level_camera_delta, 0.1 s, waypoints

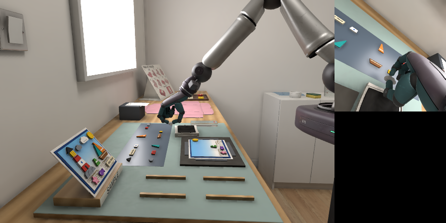R 8 250 889, -3 100 0, -99 -3 14, 3, tips 17 33 107, 18 59 108, 6 43 67, -10 41 61, -21 40 55. Base. Camera 1123, 0 22 98, 100 2 0

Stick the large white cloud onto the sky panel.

R535497434500500500497t500502499i500497499m500500500r500499500l500500500 B500500500
